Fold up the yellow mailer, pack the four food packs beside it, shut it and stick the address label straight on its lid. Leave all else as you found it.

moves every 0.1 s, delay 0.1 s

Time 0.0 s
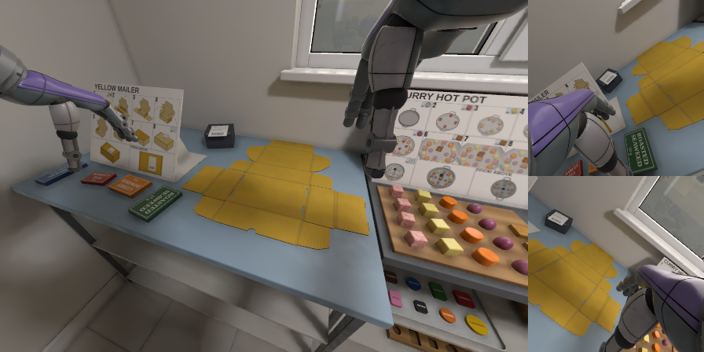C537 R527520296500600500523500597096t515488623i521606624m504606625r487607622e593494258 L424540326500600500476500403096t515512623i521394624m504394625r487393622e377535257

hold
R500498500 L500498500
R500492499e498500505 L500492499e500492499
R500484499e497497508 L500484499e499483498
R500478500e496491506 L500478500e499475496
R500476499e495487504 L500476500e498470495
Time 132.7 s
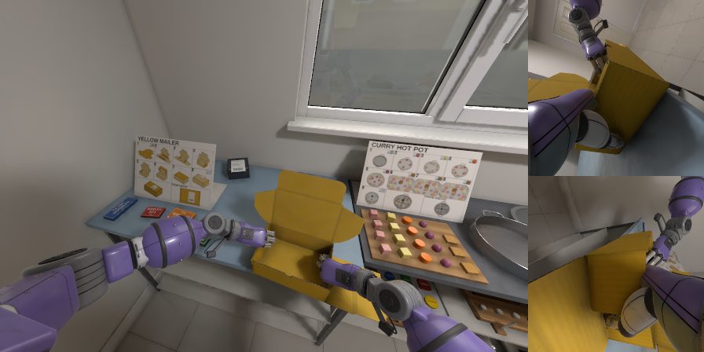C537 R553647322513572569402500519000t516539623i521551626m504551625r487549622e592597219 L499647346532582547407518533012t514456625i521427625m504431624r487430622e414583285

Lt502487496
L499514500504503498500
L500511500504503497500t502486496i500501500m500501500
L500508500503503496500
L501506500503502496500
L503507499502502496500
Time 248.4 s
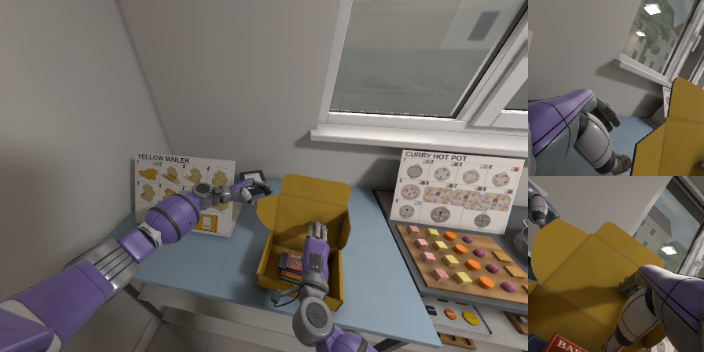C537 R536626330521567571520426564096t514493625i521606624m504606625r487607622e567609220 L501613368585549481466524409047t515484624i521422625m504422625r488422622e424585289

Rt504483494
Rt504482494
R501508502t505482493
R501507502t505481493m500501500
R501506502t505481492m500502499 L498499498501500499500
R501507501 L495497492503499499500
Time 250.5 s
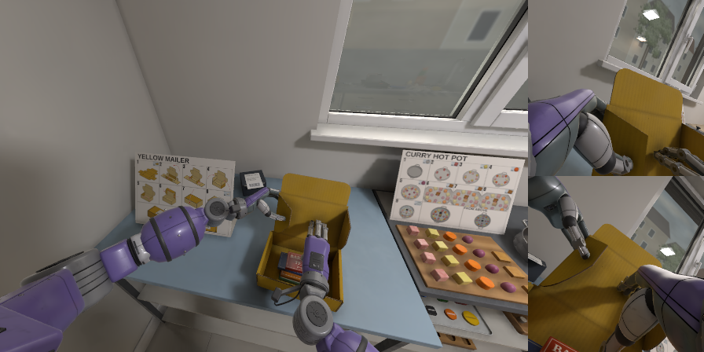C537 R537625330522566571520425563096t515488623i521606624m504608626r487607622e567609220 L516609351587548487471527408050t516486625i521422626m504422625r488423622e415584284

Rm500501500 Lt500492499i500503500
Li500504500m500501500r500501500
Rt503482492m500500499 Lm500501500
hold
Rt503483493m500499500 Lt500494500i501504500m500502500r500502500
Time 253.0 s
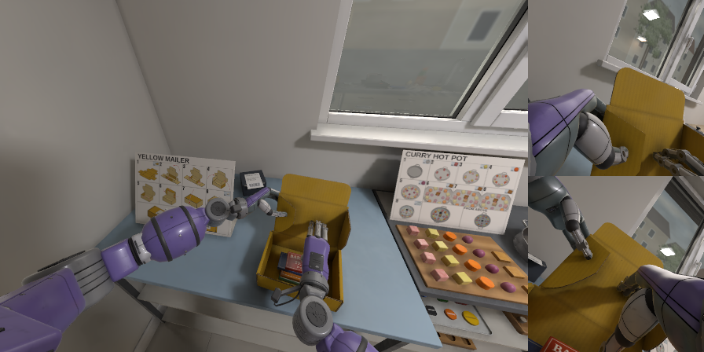C537 R536625330522566572520425563096t515488623i521606624m504606625r487607622e567609220 L517609351587548487471527408023t516472624i521433624m504433625r488435622e416584284

Lt500491498i500507499m500503499r500502500
Lt500491497i500508498m500503499
Rm500501500 Lt501490498i500508498r500502500
Lt501490498i500509498m500503500r500502500
Lt500491498i500510498
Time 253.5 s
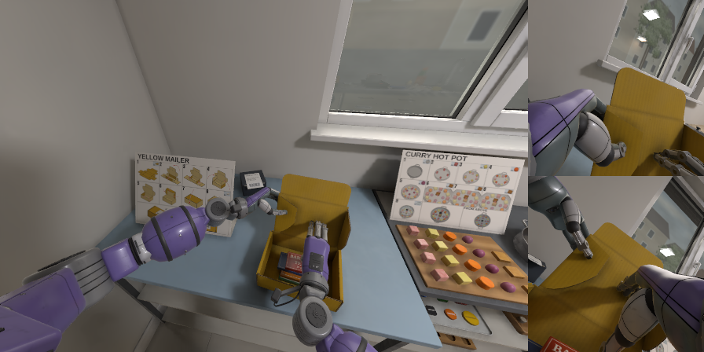C537 R536625330522566572520425563096t516488623i521606624m504605626r487607622e567609220 L517609351587548487472527408013t516465622i521436624m504437624r488438622e416584284

Rt501486494 Lt500491497i500511497m500503500r500502500
Lt500490496i499513496m500504499r500503500
Rm500502500 Lt500491497i499511497r500502500
R501508498503500499500 Lt500496499i500504499m500499500r500499500
R500506496509500497500 Lt500501500i501499500m500497501
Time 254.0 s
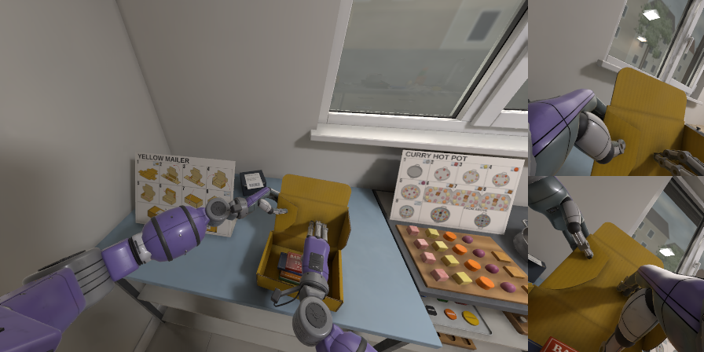C537 R536625330522566572520425563096t516488623i521606624m504606625r487607622e567609220 L517609351587548487472527408006t516461622i520438624m504442623r488441622e416584284

R499505494512500496500 L497502499t500501500i501498500m500496501r500497500
R498505493513499495500t501487494m500499500 L494502498t500502500i500498500m500496500r500497500
R499506495509499496500t500488495 L490501497t499503500i500498500m500496500r500496500
R500506499504500498500 L489500497t498505500i500496500m500495500r500494500
Rt500488495 L487501499t498514501i500490500m500491501r500490500
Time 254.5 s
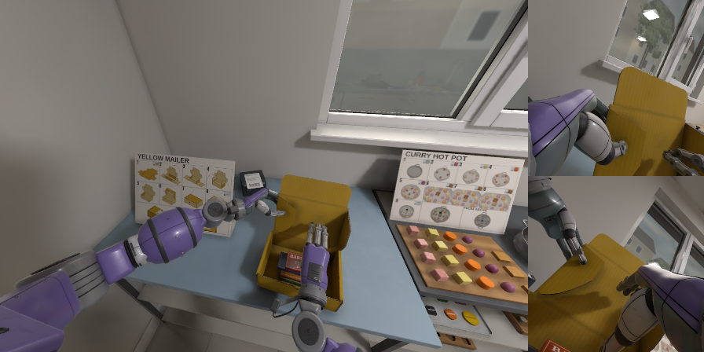C537 R536624328525551582515414549096t516488623i521606624m504607625r487607622e567609218 L514609350587548487471527408015t518465623i521434625m504437624r488437622e413584282

L486501500t497516501i500489500m500491501r500490500
Rt500488495 L484501501t497516501
R501507500 L480500502t499508500i500499500
L472500507t500500501i500503500e490498492
L466500512500500501500t501497500
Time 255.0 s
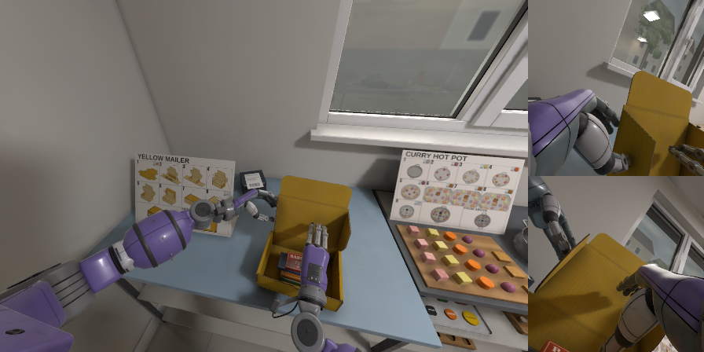C537 R536624328525550583515414548096t516488623i521606624m504606625r487607622e567609218 L506609349587548487471527408045t514484624i521422625m504427625r488425622e409585278

L483499517498501507500t501497500
R501506501 L508497522496502513500
L522495527496502517500t500499500
L523495526496501518500
Rt500488495 L522494525496501519500
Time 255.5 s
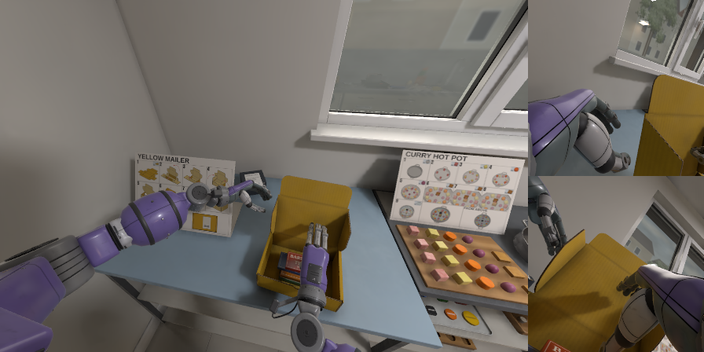C537 R535624328526550583515414548096t515488623i521606624m504606625r487607622e567609218 L502608359577561483465518408040t515481624i521425625m504427625r488425622e410575288

L524493524497500519500
L526492523497500519500
L527492521497501519500
L528490518497501519500
L528489514498501518500
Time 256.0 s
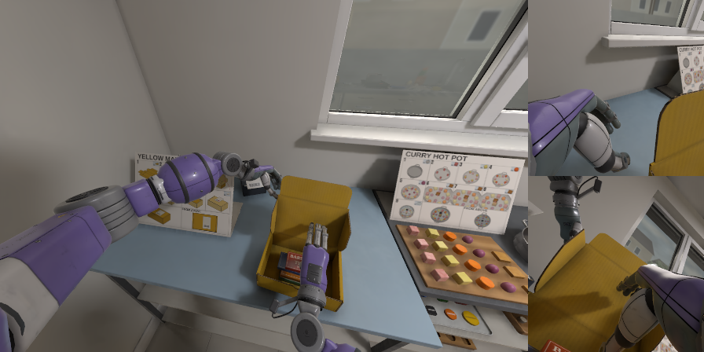C537 R536624328526550583515414548096t515488623i521606624m504606625r487607622e567609218 L514605371552582477461499408039t515480624i521425625m504427625r488425622e427562306

L529487511499502518500
L530487506499502519500
L531485501498502519500
L531483496498502518500
L531482490498501518500
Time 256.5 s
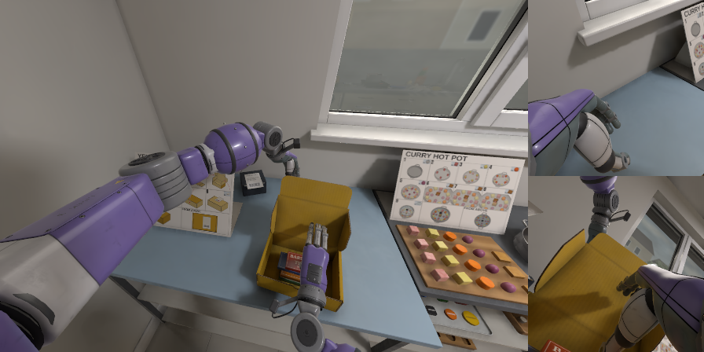C537 R535624328526550583515414548096t515488623i521606624m504606625r487607622e567609218 L528598375521593472462481410039t515480624i521425625m504427625r488425622e455549314

L530482485498500518500
L526483482498498517500
L520485481498497514500
Rt499488495 L510487481501498508500e508486498
L500489481505500502500e474492510
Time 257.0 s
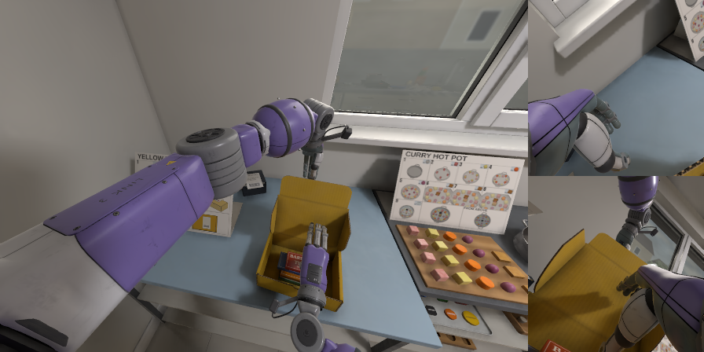C537 R535624328526550583515414548096t516488623i521606624m504606625r487607622e567609218 L541589366493594467471467410039t515480624i521425625m504427625r488425622e482537310

L493490479506500499500
L491491475506500498500
L491491472507500497500
L491493469507500497500
L490496469507500498500
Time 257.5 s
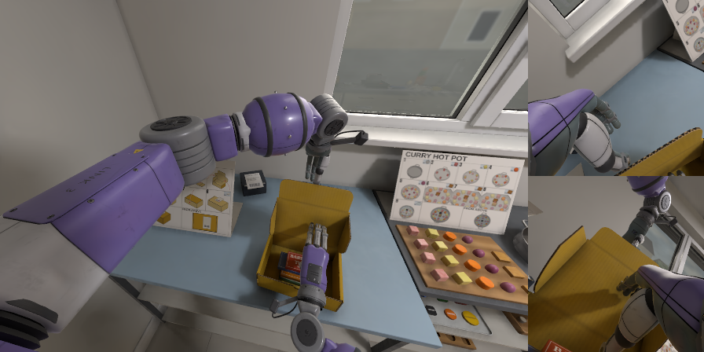C537 R535624328525550583515414548096t515489623i521606624m504606625r487607622e567609218 L539583354493598479472478407039t515480624i521425625m504427625r488425622e464534314

L493500477
L496503485499500500500e492498501
L497506490496501501500t500504500
Rm500501501 L498507491496501501500t500505501
Rm500502501 L498508492496500501500t499507501
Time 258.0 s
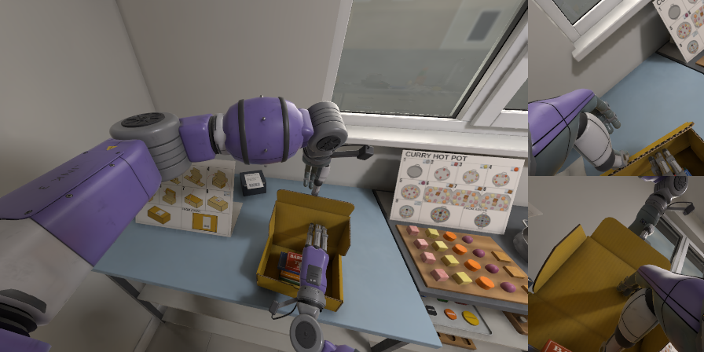C537 R535624327526549583515413546096t515489623i521606624m504605625r487607622e567609218 L535582343495599484471483406035t515476624i521425625m504427625r488425622e456533315

L498508493495500501500t499508501
L498509494495500502500t500509501
L499510494496501502500t500510501
Rm500503500 L499512494496501501500t499511501
Rm500504500 L499512495496500501500
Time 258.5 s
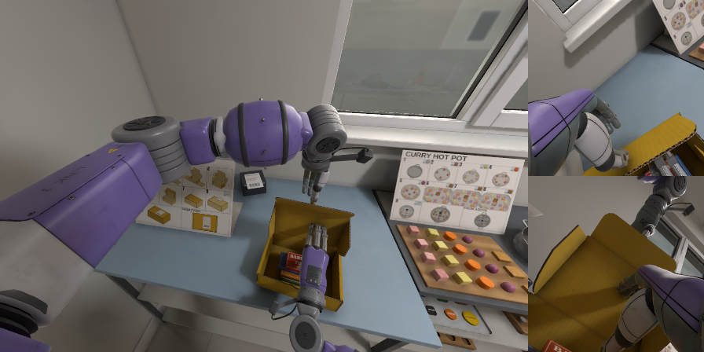C537 R535624327526548584515412546096t515489623i521606624m504605625r487607622e567609218 L534585339493597477472476407036t515477624i521425625m504427625r488425622e456535315

L499512496495500502500t499510501
R503506504497499501500t500487494 L500511498494500502500
R503507505495499501500m500505500 L501511501493501502500t499509501
R503507505494500501500m500505501 L502512504492501503500
R502507505494500502500 L502512505492500503500
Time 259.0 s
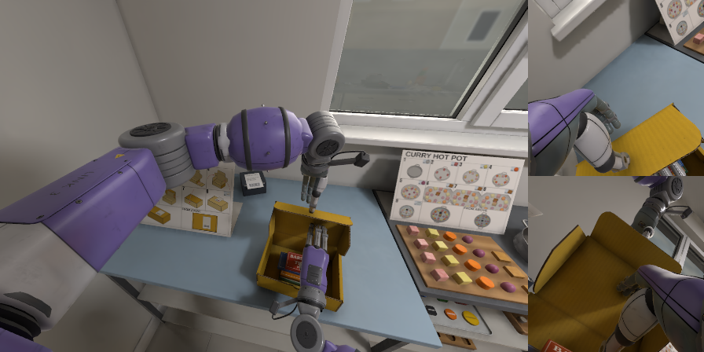C537 R535624327525550583515413547096t515489623i521606624m504606625r487607622e567609218 L534589337491594468473467410040t515481624i521425625m504427625r488425622e457538315

R502507505494500502500 L502511505493500502500
R502507504494499501500 L502510506495500501500
R502507504494499501500t500488495m500500501 L502511506495501501500t500496499i500501500r500505500
R503507504494500502500m500499500 L502511506495501502500t501490499i500504500m500502500
R502507504494500502500t500488495m500497500 L502512506495500502500
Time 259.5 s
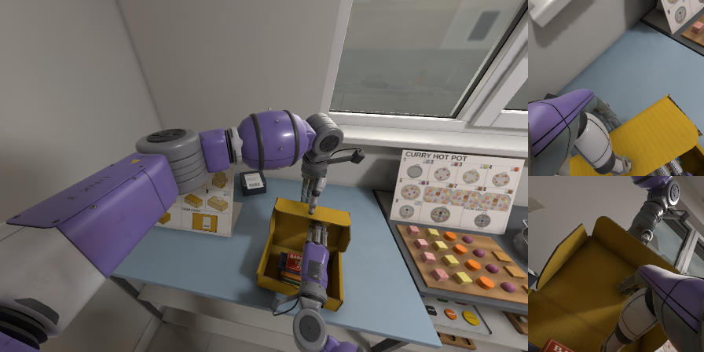C537 R536624328524556579517417553096t515489623i521606624m504610625r487607622e567609218 L535594340487589457474455414046t515486625i521425625m504426625r488426622e463540315

R502507504494500501500 L502513505495500501500r500502500
R502507504495500501500m500495501 L502512504496500501500t500491499m500502500
Rm500495502 L501511503r500502499
Rm500494502 L501512501i500503500
L500512500m500502500
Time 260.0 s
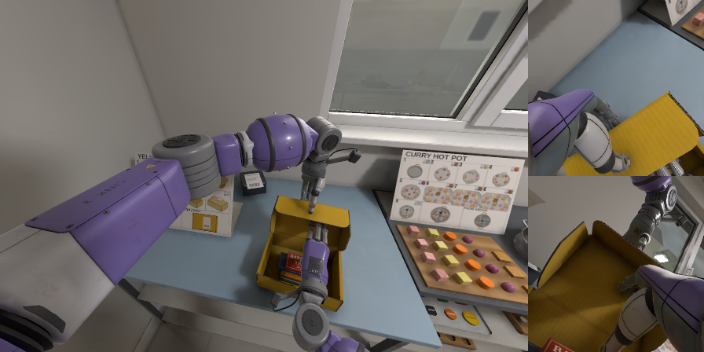C537 R536624329524560576518420557096t515488623i521606624m504609625r487607622e566609218 L535597342485586451475449418040t515482624i521427625m504427625r488429622e468542313

Rm500496501 L500511500t501492499r500500501
L500508501t501495499i500501499m500501500
R501507501 Lt501497500
Lt500499500i500499500m500499500r500501500
Rt500488495m500499500
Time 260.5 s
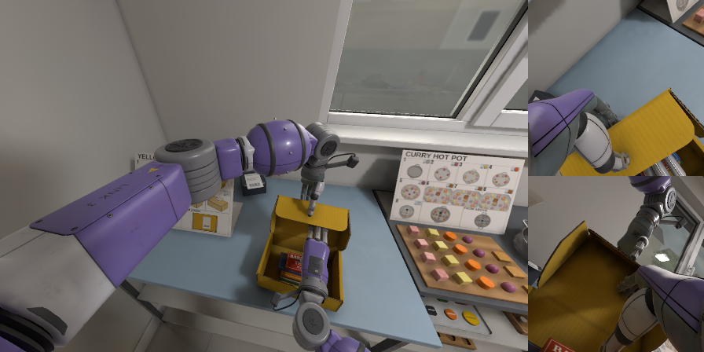C537 R536625329524561576518421558096t515488623i521606624m504605626r487607622e566609218 L535600342485586451475449418037t515480624i521429625m504428625r488429622e468544313

Rt500500499i500498501m500497500r500497500 Lt500499500
Rt500510501i500492501m500493500r500491500 Li500499500
Rt500513501i500489501m500489500r500488500 Lt500499500
Rt500511501i500488500m500489500r500489500 Lr500501500
Rt500505502i500498501m500501500r500496500 Li500499500m500498500r500495500
Rt500515501i500492502m500499500r500498500 Lt501496500
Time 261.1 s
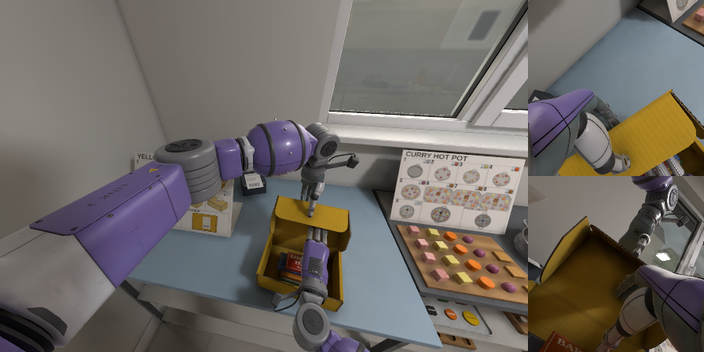C537 R536626329523562575518421559075t516503627i521592625m504593626r487594622e566609218 L535601342485586451475449418041t514483624i521427625m504427625r488430622e468544313

Rt499491498i500498500m500498500r500498500
Rt499495498i500501499 Lt501495500
Rt500493498i500503499 Lt501495500
Rt500499499i500500499 Lt501494500
Rt500503500
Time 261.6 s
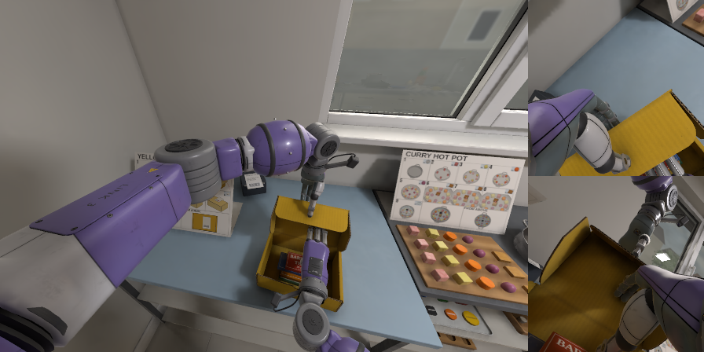C537 R536626329523561575518421559076t515500625i521592626m504592626r488592622e566609218 L535601342485586451475449418042t515483625i521426625m504426625r488425622e468544313

Rt500511500i500495500m500496499 Lt501494500
Rt500501500i500501500m500499500
Rt500504500i500497500m500498500 Lt501494499
R500500500t500496500i500502500m500502500
R499498496501499500500m500501500
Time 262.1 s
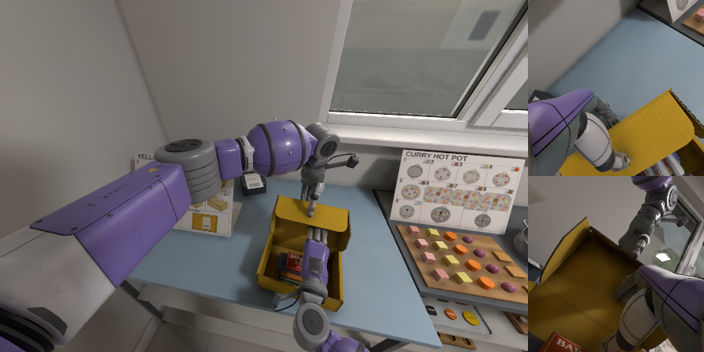C537 R536626329523561575518421559069t515505625i521589625m504589626r488592622e566609218 L535601342485586451475449418039t515480625i521426625m504426625r488425622e468544313

R498497491503499499500
R496497486
R495496483500500500500 Lt500497500
R494495479e503499486
R493494475499500500500e504498484
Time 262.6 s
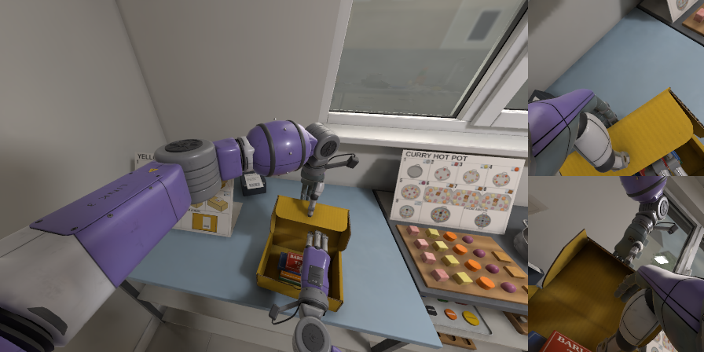C537 R534624323523560577517420557072t515503625i521590626m504591625r488592622e567609214 L535601342485586451475449418038t515479624i521426625m504426625r488425622e468544313

R492490472500500500500
R493488470501500500500 Lt501497500
R498487466499500500500
R504488464496500501500
R514493469495497502500
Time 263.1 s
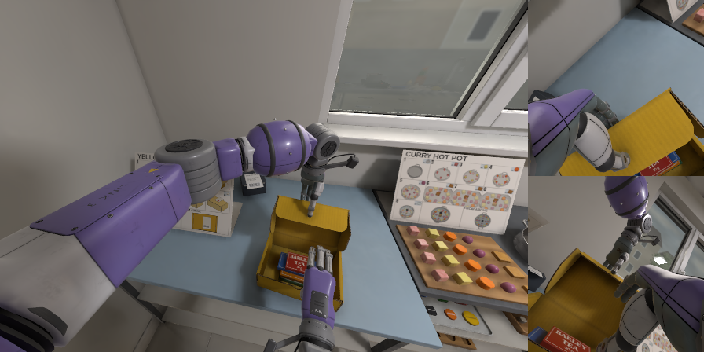C537 R532618306523561576517421558072t515503625i521590626m504591625r488592622e569607202 L535601342485586451475449418039t515480625i521426625m504426625r488425622e468544313

R524497477495493502500
R531500490497487500500 Lt500497499
R533501501499484497500
R535501504499483496500
R533500504497483496500 Lt501498500
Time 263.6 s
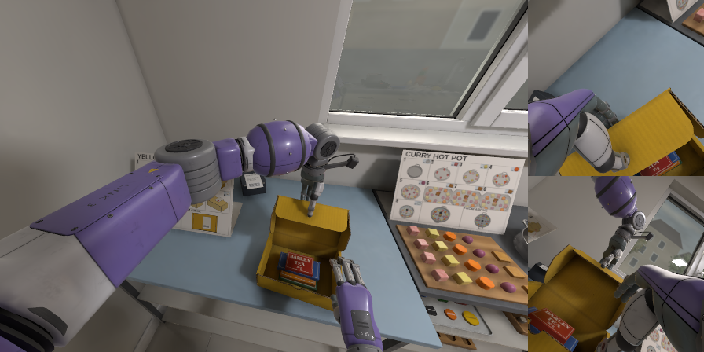C537 R545617298508565575504424565072t515503625i521590626m504591625r488592622e591594194 L535601342485586451475449418039t515480624i521426625m504426625r488425622e468544313

R532499503495483496500
R532498501494483495500
R532498500493484495500
R531497500492485496500
R530495499491485497500
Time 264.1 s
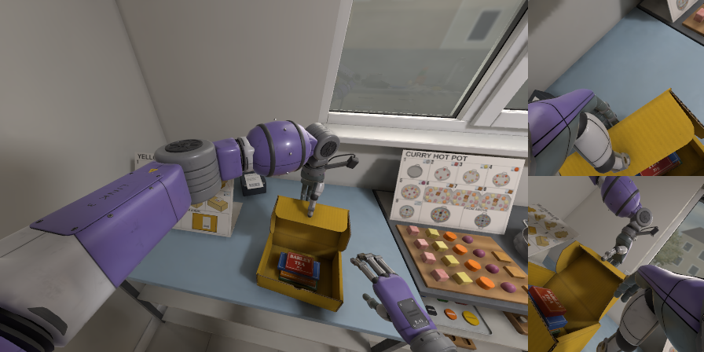C537 R562616299491573568476433570072t515503625i521590626m504591625r488592622e614568197 L535601342485586451475449418040t515481624i521426625m504426625r488425622e468544313

R529495498490485497500
R523496497491488498500 Lt501496500
R517497498492492499500
R515497499493493499500
R514498499494493499500
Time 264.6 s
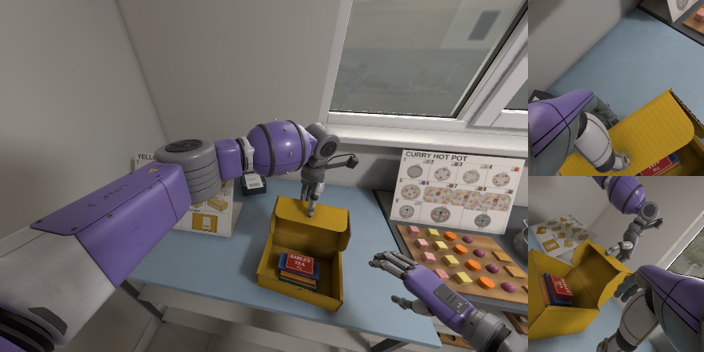C537 R574614297481583552457446572072t515503625i521590626m504591625r488592622e622547200 L535601342485586451475449418040t515481624i521426625m504426625r488425622e468544313

R513498499495493499500
R512498498494493499500
R510498499494493500500 Lt500496500
R511498499494493500500
R514498498492491499500
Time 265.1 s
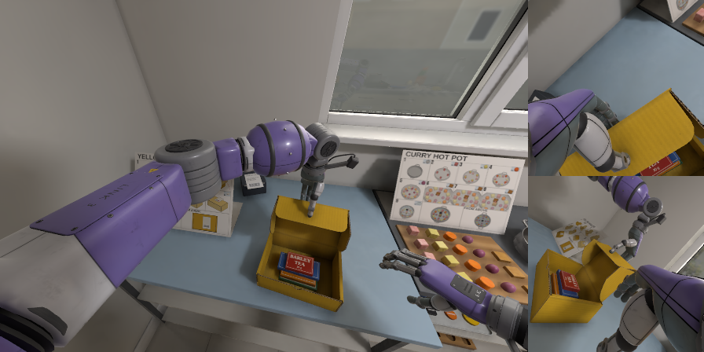C537 R581613296477588541446453570072t515503625i521590626m504591625r488592622e623541202 L535601342485586451475449418040t515481625i521426625m504426625r488425622e468544313

R517498497490488498500
R513500497492492499500
R506501499496497499500
hold
Lt501497499
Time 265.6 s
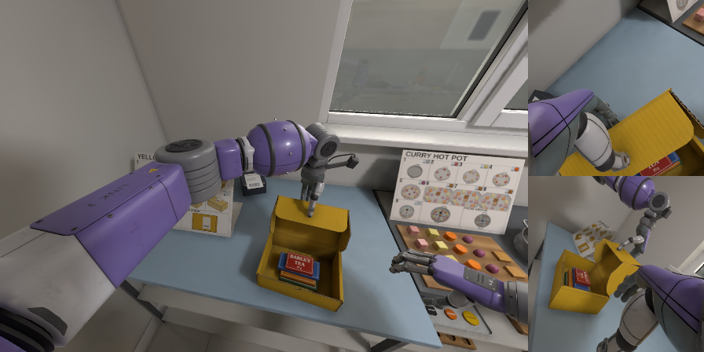C537 R587613295474593527436463568072t515503625i521590626m504591625r488592622e623541204 L535601342485586451475449418039t515480625i521426625m504426625r488425622e468544313

hold
hold
R499500499
R499501498
hold
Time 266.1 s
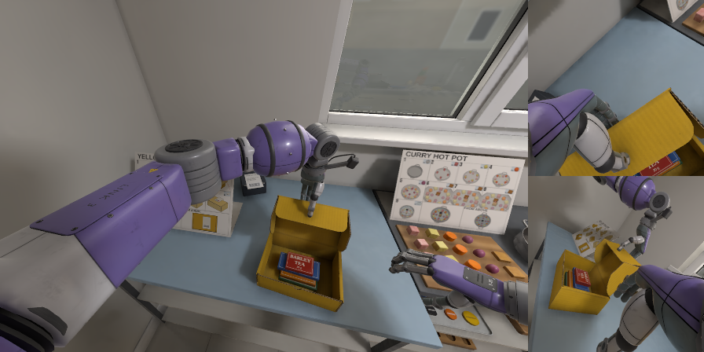C537 R587613294474593527436463568072t515503625i521590626m504591625r488592622e623541204 L535601342485586451475449418039t515480624i521426625m504426625r488425622e468544313

R500500500
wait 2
R500500501
R497498506502501501500
R493495516506503502500
R487491527509505503500 Lt501497500
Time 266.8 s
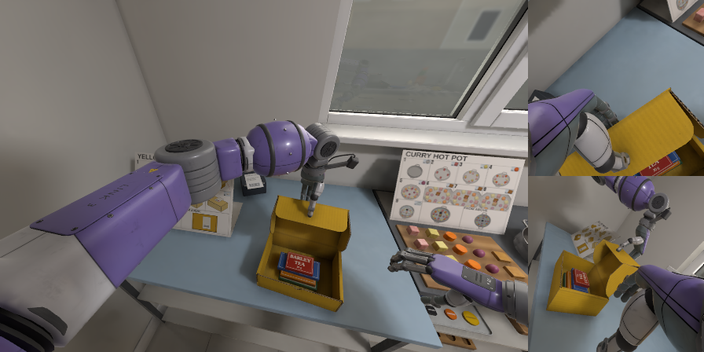C537 R586612296474592530438461567072t515503625i521590626m504591625r488592622e623542204 L535601342485586451475449418039t515480624i521426625m504426625r488425622e468544313

R483486537512508504500
R482481544514512505500
R482478547514516507500
R484476547513519508500
R490477544511522509500
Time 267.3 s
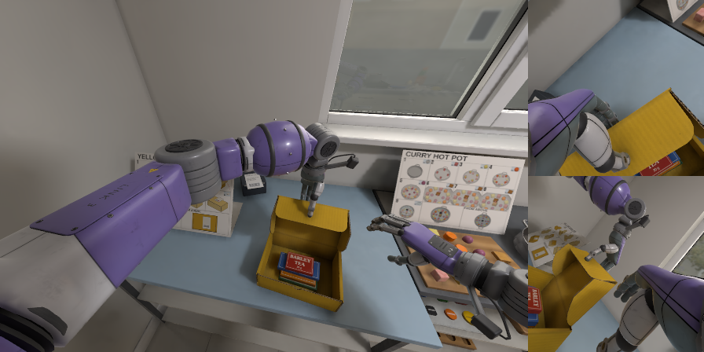C537 R577603318475580554457440567073t515503625i521590626m504591625r488592622e622553210 L535601342485586451475449418040t515480624i521426625m504426625r488425622e468544313

R497481538507525511500e481547509
R504489527500527512500e477548505
R508499516494527513500e472549503 Lt500497500
R510510504488525513500e468548500
R510519493483521514500e465545496
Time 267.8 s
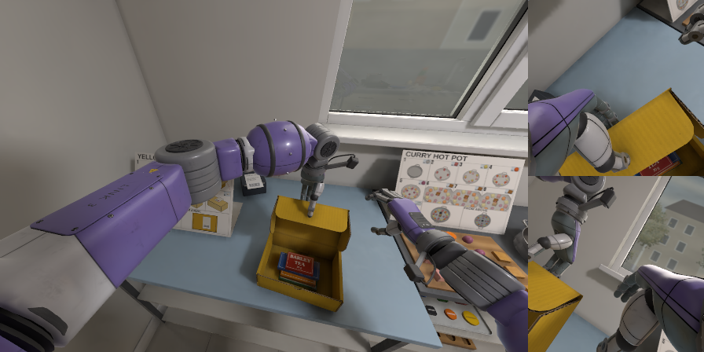C537 R578596334487575564504436576073t515503625i521590626m504591625r488592622e612576214 L535601342485586451475449418040t515481624i521426625m504426625r488425622e468544313

R506526482480516514500e463541494
R500530474479511514500e462536492
R495530469479507514500e463530490
R492528465479504514500e465525490
R489525464481501513500e468521491
